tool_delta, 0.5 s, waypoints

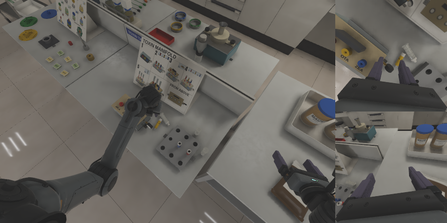R 441 557 93, 24 58 78, 95 0 -30, 94. L -85 726 364, -8 99 13, 97 11 -21, 43. Base. Head 29 63. Camera 837, 0 89 46, 100 0 0

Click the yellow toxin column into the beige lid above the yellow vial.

R500500500 L486531523489484531500 E501500
